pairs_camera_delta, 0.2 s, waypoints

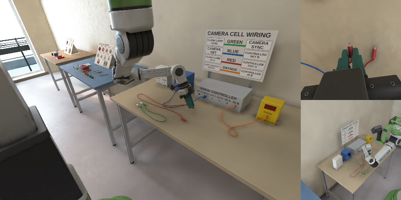R 248 33 921, 41 87 26, -53 46 -71, 11. Base. Camera 595, -8 -86 -51

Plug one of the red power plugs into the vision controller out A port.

position x=+14 y=-18 z=+0 rotation rx=-0.3 ry=-8.2 rz=-4.9 grip=-11 | base forward=+0 left=+0 turn_left=+0.0
